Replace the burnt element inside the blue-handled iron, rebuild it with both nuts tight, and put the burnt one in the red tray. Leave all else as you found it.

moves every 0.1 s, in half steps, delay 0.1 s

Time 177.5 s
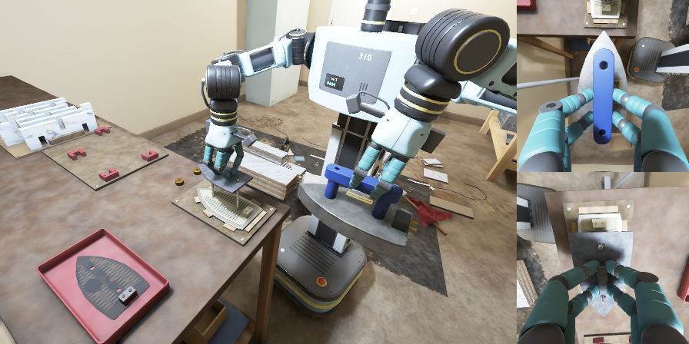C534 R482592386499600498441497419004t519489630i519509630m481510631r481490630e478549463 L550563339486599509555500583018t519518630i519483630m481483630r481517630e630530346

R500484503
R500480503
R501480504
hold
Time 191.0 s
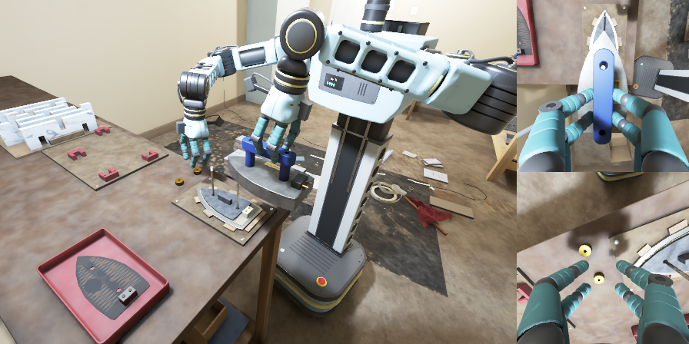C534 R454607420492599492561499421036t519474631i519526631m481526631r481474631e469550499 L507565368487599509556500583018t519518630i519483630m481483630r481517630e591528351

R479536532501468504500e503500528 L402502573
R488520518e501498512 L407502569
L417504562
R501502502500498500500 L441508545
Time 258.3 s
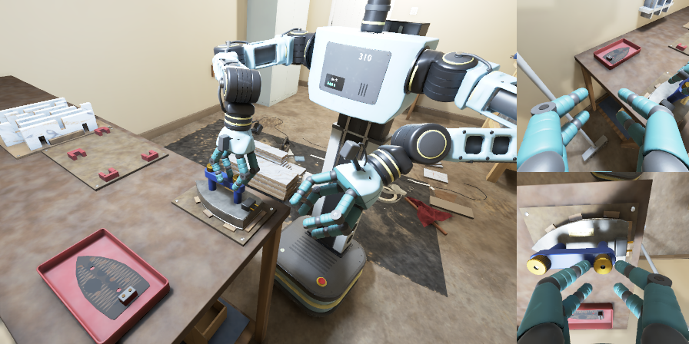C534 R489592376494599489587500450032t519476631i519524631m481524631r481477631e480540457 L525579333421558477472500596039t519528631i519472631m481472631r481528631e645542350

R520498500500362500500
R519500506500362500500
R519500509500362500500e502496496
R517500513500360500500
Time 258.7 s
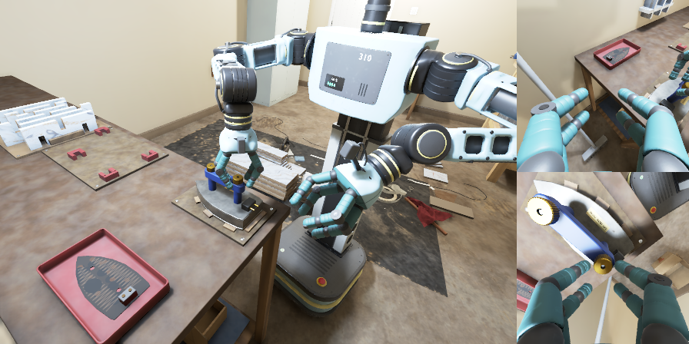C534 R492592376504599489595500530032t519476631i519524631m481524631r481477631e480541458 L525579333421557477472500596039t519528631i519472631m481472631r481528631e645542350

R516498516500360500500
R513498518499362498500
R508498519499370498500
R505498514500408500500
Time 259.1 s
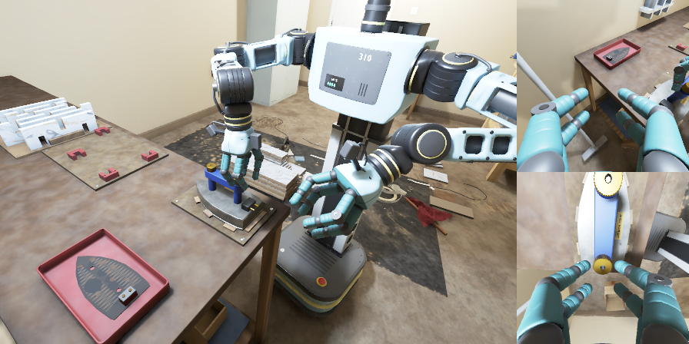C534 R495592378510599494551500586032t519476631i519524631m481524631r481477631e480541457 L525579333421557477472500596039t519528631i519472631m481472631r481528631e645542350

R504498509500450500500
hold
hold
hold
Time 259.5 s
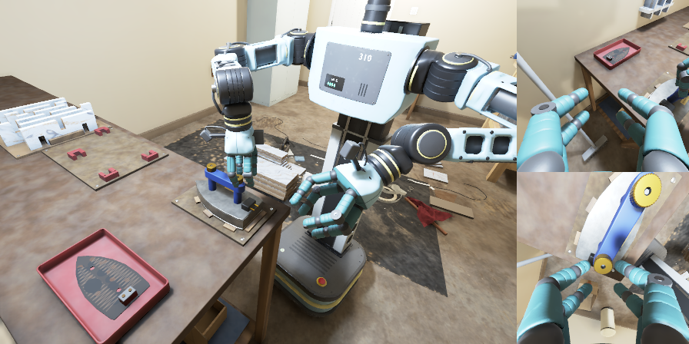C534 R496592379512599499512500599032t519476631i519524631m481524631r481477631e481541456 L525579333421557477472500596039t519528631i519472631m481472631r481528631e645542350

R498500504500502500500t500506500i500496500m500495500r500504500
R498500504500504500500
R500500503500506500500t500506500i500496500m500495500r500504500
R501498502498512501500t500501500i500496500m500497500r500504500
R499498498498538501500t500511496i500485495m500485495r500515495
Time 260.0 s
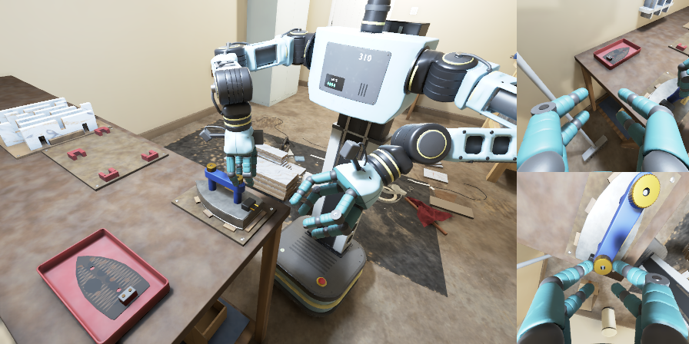C534 R495592379512599499514500599024t519480632i519521631m481519631r481480631e481541456 L525579333421557477472500596039t519528631i519472631m481472631r481528631e645542350

R497498495500570500500t500523489i500467483m500468483r500532483e498498504
R493500490500602500500t500530483i500459472m500462473r500538474
R491498487500622500500t500525487i500465479m500478485r500522486
R487498489500634500500t500520491i500470484m500485491r500515491e496494505
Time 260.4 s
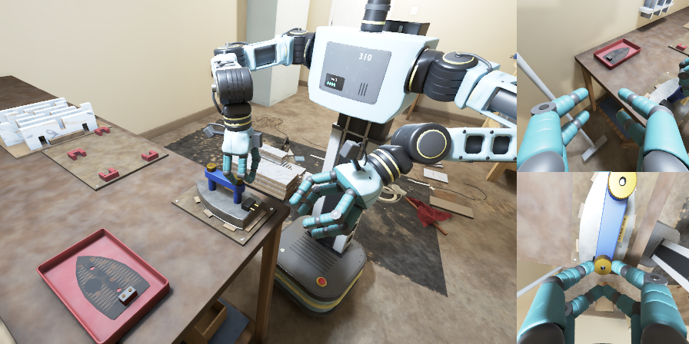C534 R495592378511599495547500588019t518483630i519518630m481505626r481495626e480541457 L525578333421557477472500596039t519528631i519472631m481472631r481528631e645541350

R484498492500638500500t500518492i500473486m500487492r500513493e498496504
R482498496498638501500t500516493i500474487m500488493r500511494e498496501
R482498498498638501500i500475488m500489494r500510494e500498500
R481498504498638501500t500515494m500490495r500510495
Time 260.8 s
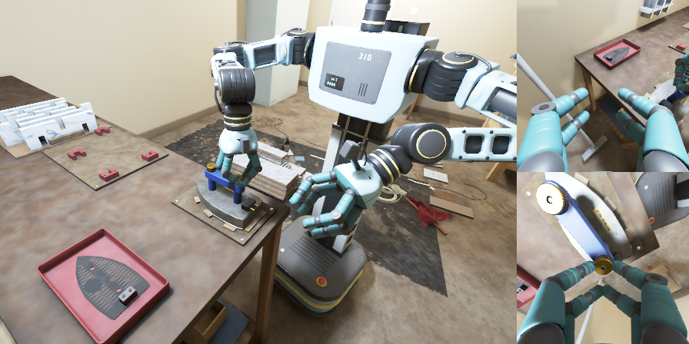C534 R493592376505599489593500538019t518483630i519519630m481505626r481494626e480541458 L525579333421557477472500596039t519528631i519472631m481472631r481528631e645541350

R480498507500640500500
R483498510500640500500
R485498513500640500500
R487498517500638500500i500476489r500509495e507496490
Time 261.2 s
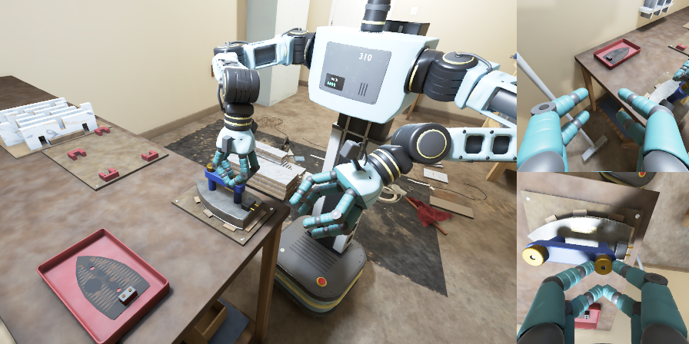C534 R489592376495599489590500457019t518483630i519519630m481505626r481494626e480541458 L525579333421557477472500596039t519528631i519472631m481472631r481528631e645542350

R490498520500638500500
R492498520500638500500t500515494i500477489m500491495
R498498521500640500500
R501498522500640500500i500477490r500509496
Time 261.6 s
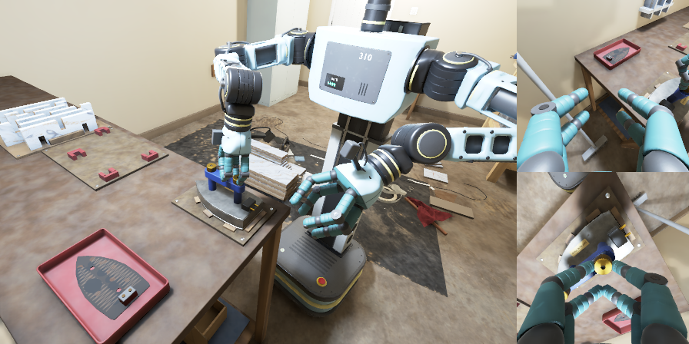C534 R487592379488599498520500402019t518483630i519518630m481505626r481494626e481541456 L525579333421557477472500596039t519528631i519472631m481472631r481528631e645541350

R505498521500640500500i500477489m500490495r500509495
R508498519500638500500e511508487
R512498516500638500500t500516494i500476489m500489494r500511495e509504489
R513498515500638500500
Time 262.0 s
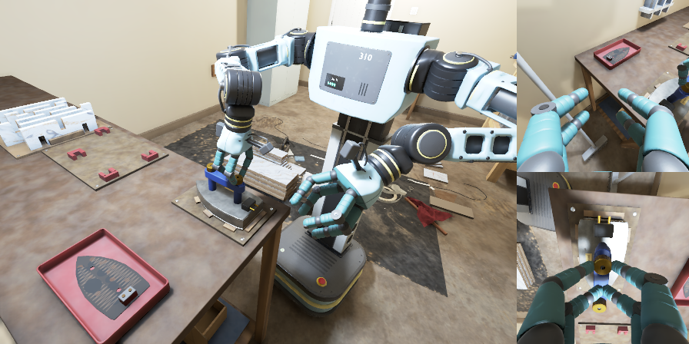C534 R487592382490599506450500413019t518482630i519518630m481505626r481494626e483543455 L525579333421557477472500596039t519528631i519472631m481472631r481528631e645541350

R517498513500640500500
R519498509500640500500
R518498504500640500500t501516494i499478490m500490495r500509495
R518498502500640500500t501515494m500491495r500508495e504516499
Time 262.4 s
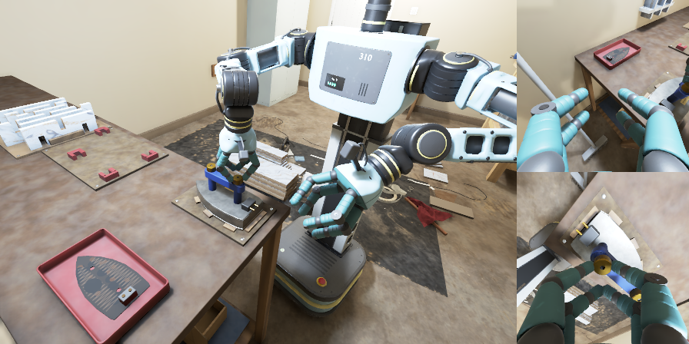C534 R490592384497599511403500478019t518482630i519518630m481505626r481494626e484545454 L525579333421557477472500596039t519528631i519472631m481472631r481528631e645542350

R518498497500638500500i499479491m500492496r500507496e503512500
R515498494500638500500
R513498491500632500500
R508498494500594500500i499478490m500491495r500509495
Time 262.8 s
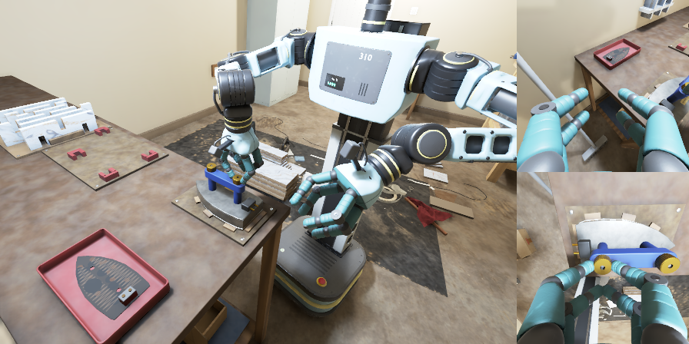C534 R493592383507599510418500557020t519482630i519518630m481505626r481494626e484548454 L525579333421557477472500596039t519528631i519472631m481472631r481528631e645541350

R503498498499550498500
hold
hold
hold
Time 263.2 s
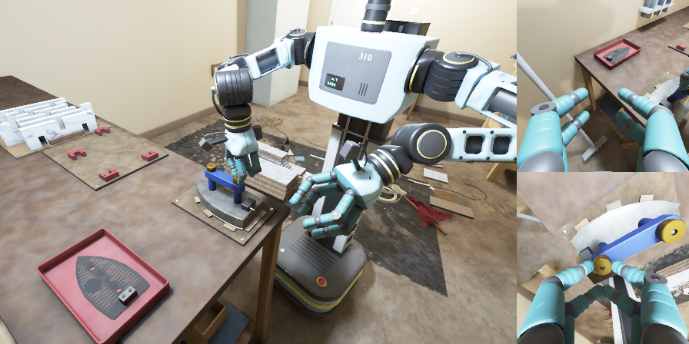C534 R495592382511599505456500590020t519482630i519518630m481505626r481494626e484550455 L525579333421557477472500596039t519528631i519472631m481472631r481528631e645541350

R501498504500492500500t500512496i500483493m500493496r500507497
R499498506500482500500t500504499i500494498m500498499r500502499
R497498510500458500500t500499500i500501500m500501500r500499500
R494498512500432500500t500497500i500503500m500503500r500497500
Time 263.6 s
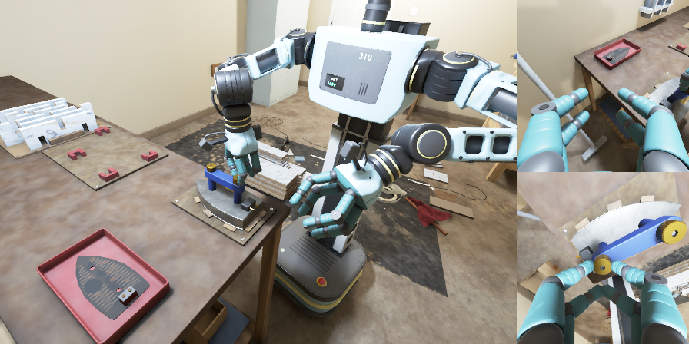C534 R495592382511599506453500588021t519482631i519519630m481506626r481494626e484550455 L525579333421557477472500596039t519528631i519472631m481472631r481528631e645541350

R490498514500402500500t500495500i500504500m500505500r500495500
R488498514500380500500m500504500r500496500e500478493
R484498512498368501500t500499500i500501500m500507501r500494501e497474495
R481500508498364501500i500501500m500509503r500491503
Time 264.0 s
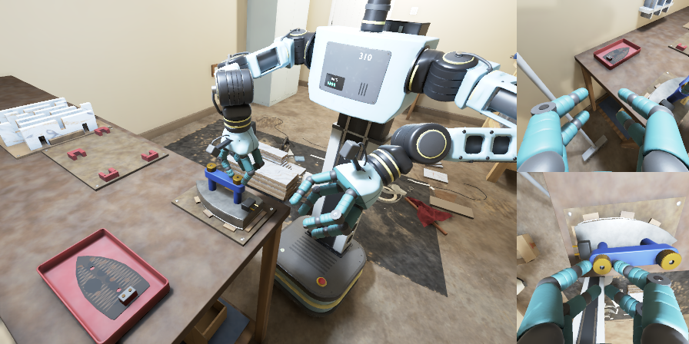C534 R494592383508599510422500562028t519477631i519522630m481509627r481490626e484548454 L525579333421557477472500596039t519528631i519472631m481472631r481528631e645541350

R481500504500362500500t499500500m500510503r500490503
R481498501500362500500t500499500i500501501m500508503r500492503
R480498497500362500500m500506502r500494502
R483498493500362500500
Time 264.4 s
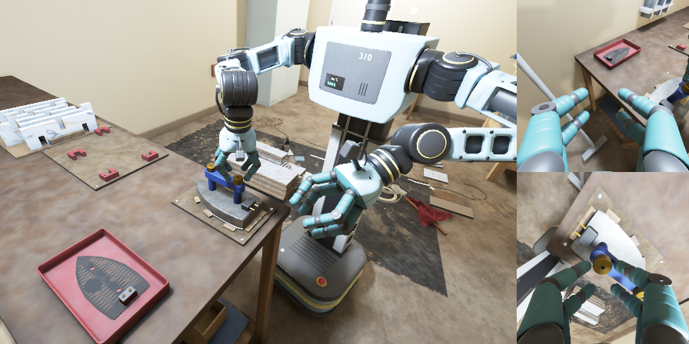C534 R490592384498599512401500486030t518477631i519523630m481519629r481481629e484545454 L525579333421557477472500596039t519528631i519472631m481472631r481528631e645541350

R486498490500362500500e493484505
R489498488500362500500e493486505
R492498486500362500500m500501500e491484509
R496498483500362500500
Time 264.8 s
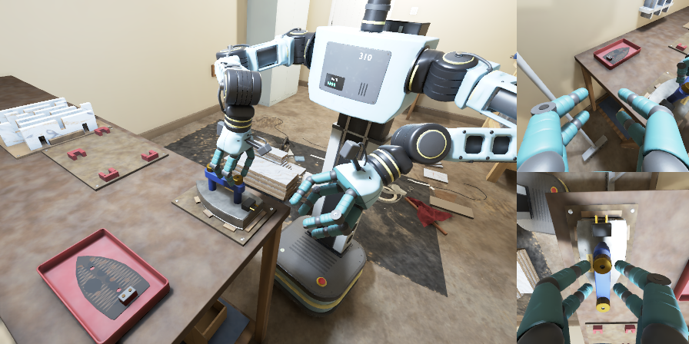C534 R487592382489599506452500412032t519476631i519524631m481523631r481477631e482542455 L525579333421557477472500596039t519528631i519472631m481472631r481528631e645541350

R500498483500360500500
R504500485500362500500
R508500487500362500500
R511500487500362500500
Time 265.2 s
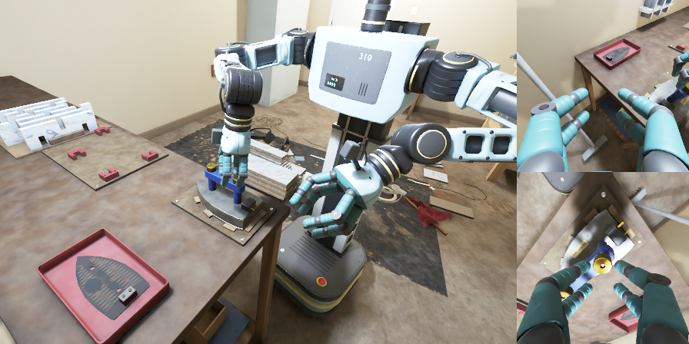C534 R487592379488599497522500402032t519476631i519524631m481524631r481477631e481541456 L525579333421557477472500596039t519528631i519472631m481472631r481528631e645542350

R515498490500362500500e497496502
R517498493500362500500e496494505
R519498496500362500500e498498504
R520500500500360500500e500502500
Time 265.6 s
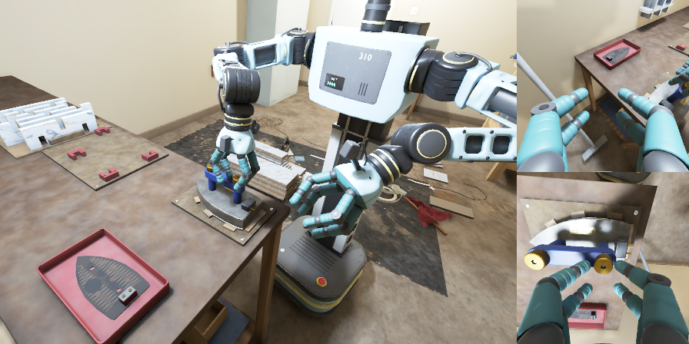C534 R489592376495599489591500459032t519476631i519524631m481524631r481477631e480541458 L525579333421557477472500596039t519528631i519472631m481472631r481528631e645541350

R519500506500360500500e500502500
R519498509499362498500e502502499
R517498513499362498500e502498496
R516498516500362500500
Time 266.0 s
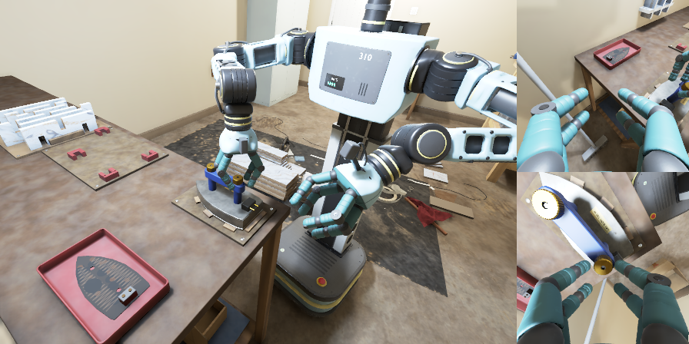C534 R492592376503599489595500530032t519476631i519524631m481524631r481477631e480541458 L525579333421557477472500596039t519528631i519472631m481472631r481528631e645541350

R513498518500362500500
R508498519500370500500
R505498514500408500500
R503500510500450500500
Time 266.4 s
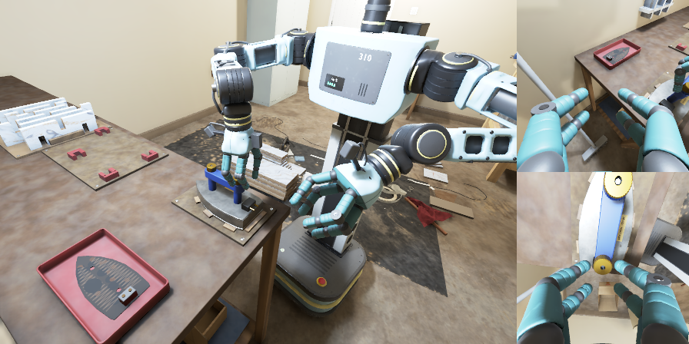C534 R495592378511599496534500594032t519476631i519524631m481524631r481477631e480541457 L525579333421557477472500596039t519528631i519472631m481472631r481528631e645542350

hold
hold
hold
R501498502499502498500t500505500i500494499m500496500r500504500
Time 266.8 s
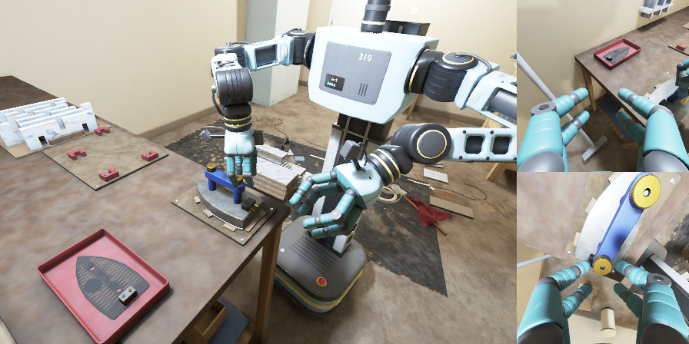C534 R495592379512599499513500599032t519476631i519524631m481524631r481477631e481541456 L525579333421557477472500596039t519528631i519472631m481472631r481528631e645542350

R501498502499504498500i500494499
R501498502498506501500i500495500m500496500
R501498502498512501500t500503500i500499500m500496500r500504500
R499498498500538500500t500515494i500478490m500478491r500522491
R497498492500570500500t500529484i500458472m500460474r500540474e500498500
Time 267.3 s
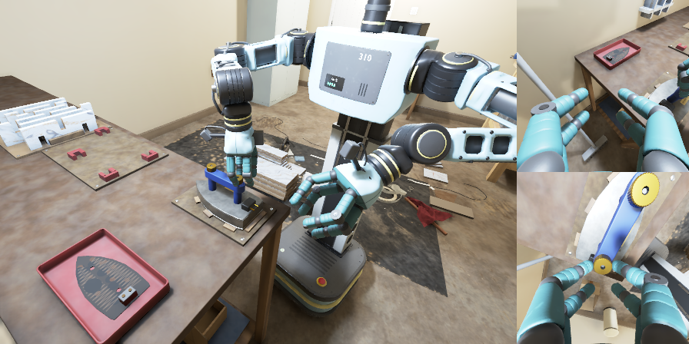C534 R495592379512599498515500599023t519480631i519520631m481520631r481480631e481541457 L525579333421557477472500596039t519528631i519472631m481472631r481528631e645542350

R493498490500602500500t500535477i500451459m500456462r500544462e496494505
R490498490500622500500t500530482i500455467m500471477r500529477
R486496490500632500500t500526486i500458472m500475482r500525482
R484496492500638500500t500524488i500461475m500477485r500522485
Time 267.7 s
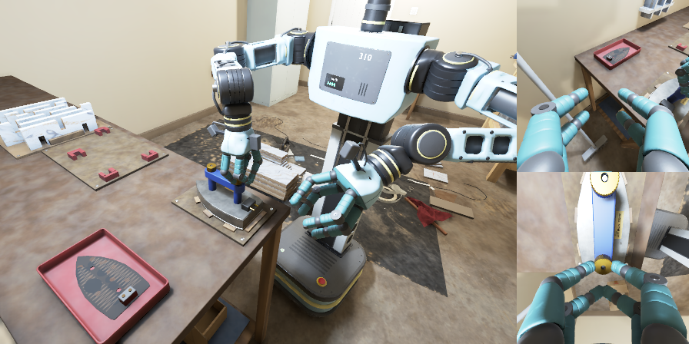C534 R494592377510599492563500578018t519484629i519518630m481505625r481496625e480541457 L525579333421558477472500596039t519528631i519472631m481472631r481528631e645542350

R482498496498638501500t500523489i500463477m500479486r500521486
R482498498498638501500t500522489i500464478m500480487r500519487e500494500
R481498504498638501500t500521490i500465479m500481488r500519488
R482498506500640500500t500520490i500466480r500518489
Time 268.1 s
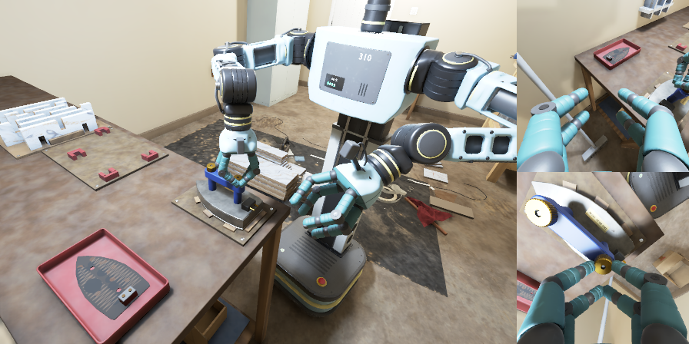C534 R491592375501599488600500508018t519484630i519518630m481505625r481495625e480541458 L525579333421557477472500596039t519528631i519472631m481472631r481528631e645542350

R483498510500640500500t500520491i500466481m500482489
R485498513500640500500
R487498517500638500500t500521490i500466480
R490498520500638500500e507500493
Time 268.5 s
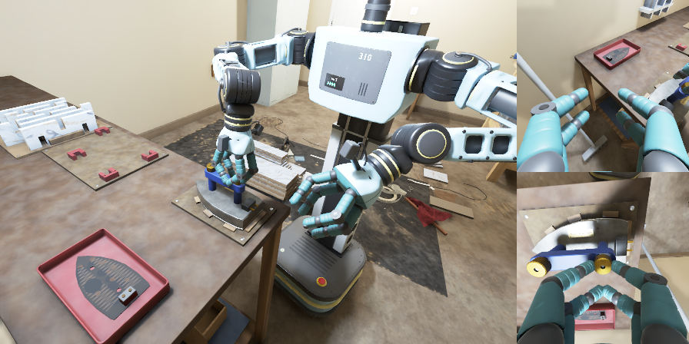C534 R488592377492599491573500431018t519483630i519518630m481505626r481495625e480541457 L525579333421557477472500596039t519528631i519472631m481472631r481528631e645542350

R495498521500638500500e509498489
R498498521500640500500
R502498520500640500500i500465480m500481488r500519488
R505498521500640500500
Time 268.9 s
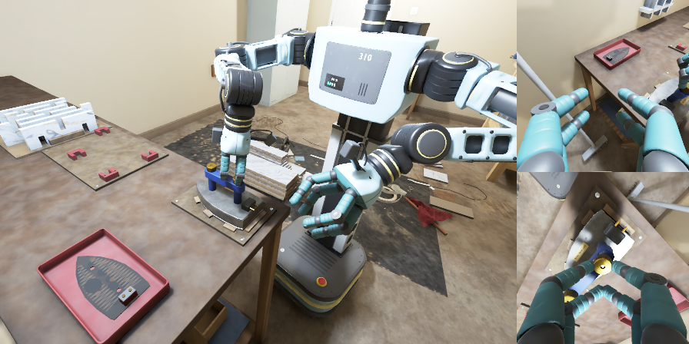C534 R487592380488599500499500400018t519483630i519517630m481505626r481495625e481541456 L525578333421557477472500596039t519528631i519472631m481472631r481528631e645541350

R510498520500638500500t499523489i500465479m500480487r500520487
R513498518500638500500t499524488i500464478m500479486r500521486e509508491
R516498516500638500500e507506493
R518498512500640500500
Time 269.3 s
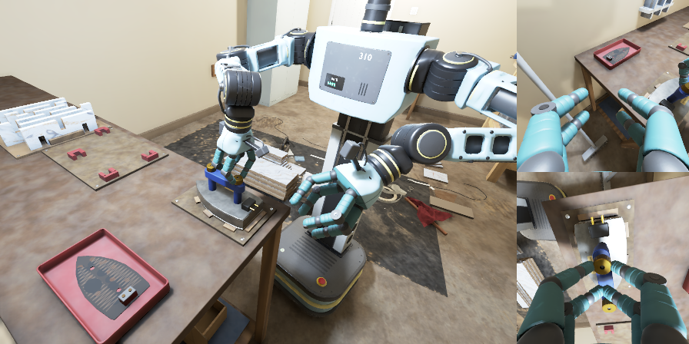C534 R488592383492599509426500433018t518482630i519517630m481505625r481495625e483544454 L525579333421557477472500596039t519528631i519472631m481472631r481528631e645541350

R519498509499640498500t501525488i500463477
R520498503499640498500
R520498500499638498500
R518498494500638500500e504514499
